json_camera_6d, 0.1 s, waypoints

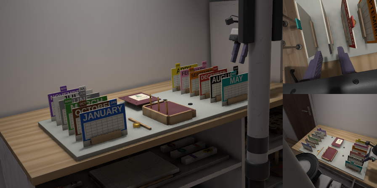R 380 -135 1388, -25 97 5, -52 -18 84, 33. Base. Camera 418, -8 -96 -26
{"arm": {"position": [0.380, -0.135, 1.388], "rotation": [-0.816, -0.189, -0.546, -0.519, -0.177, 0.836], "gripper": 0.033}, "base": [0.000, 0.000, 0.000]}

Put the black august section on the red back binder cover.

{"arm": {"position": [0.377, -0.122, 1.388], "rotation": [-0.820, -0.190, -0.540, -0.511, -0.180, 0.840], "gripper": 0.030}, "base": [0.000, 0.000, 0.000]}
